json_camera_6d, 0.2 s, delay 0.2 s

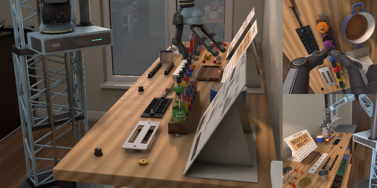R 184 -156 1593, 8 96 26, 83 8 -56, 2, tips 0 -16 176, 30 124 157, 0 10 179, -30 122 160. Base. Camera 546, -3 -95 -30
{"arm": {"position": [0.184, -0.156, 1.593], "rotation": [0.556, -0.258, 0.790, 0.827, 0.081, -0.556], "gripper": 0.002, "thumb": [0.000, -0.016, 0.176], "index": [0.030, 0.124, 0.157], "middle": [0.000, 0.010, 0.179], "ring": [-0.030, 0.122, 0.160]}, "base": [0.000, 0.000, 0.000]}

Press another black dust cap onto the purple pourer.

{"arm": {"position": [0.185, -0.139, 1.599], "rotation": [0.556, -0.259, 0.790, 0.828, 0.087, -0.554], "gripper": 0.000, "thumb": [0.000, -0.004, 0.173], "index": [0.030, 0.123, 0.158], "middle": [0.000, -0.004, 0.172], "ring": [-0.030, 0.125, 0.157]}, "base": [0.000, 0.000, 0.000]}
